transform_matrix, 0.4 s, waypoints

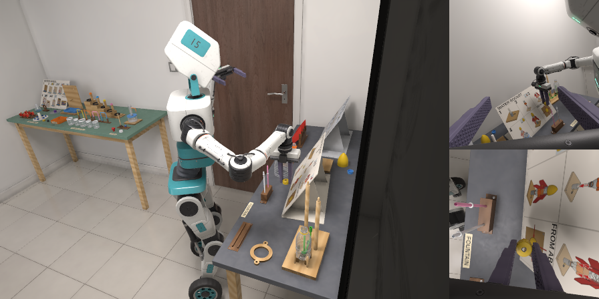R 457 -280 151, 3 1 -100, 88 -48 2, 29. L 290 254 515, 44 -89 -10, -89 -43 -12, 128. Base. Camera 156 -1478 987, 2 88 -47, 99 -7 -9
right matrix: 0.481 0.876 0.030 0.457 0.876 -0.482 0.008 -0.280 0.021 0.023 -1.000 0.151; gripper: 0.029
left matrix: -0.063 -0.894 0.443 0.290 -0.145 -0.431 -0.891 0.254 0.987 -0.121 -0.103 0.515; gripper: 0.128
base: 0.000 0.000 0.000

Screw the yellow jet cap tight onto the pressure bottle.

right matrix: 0.488 0.872 0.029 0.429 0.873 -0.488 -0.001 -0.416 0.013 0.025 -1.000 0.194; gripper: 0.023
left matrix: -0.063 -0.894 0.443 0.290 -0.146 -0.431 -0.890 0.254 0.987 -0.121 -0.103 0.515
